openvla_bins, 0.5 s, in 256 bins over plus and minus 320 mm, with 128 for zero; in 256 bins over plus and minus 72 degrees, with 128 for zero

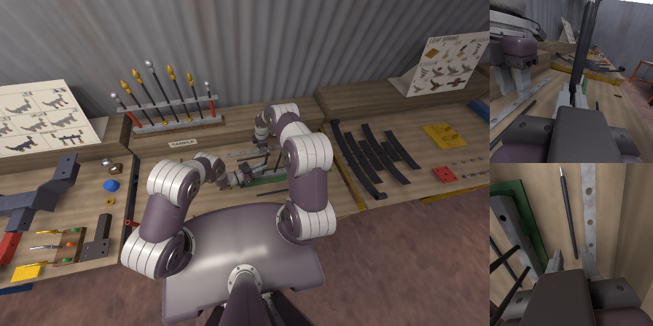R 85 -83 960, 0 49 87, -23 -85 48, 35. L 96 14 849, 91 -37 20, 42 80 -43, 11. Base. Camera 906, 0 -48 -88

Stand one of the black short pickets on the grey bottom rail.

128 128 128 128 128 128 96 128 130 132 128 128 128 1 128 128 128
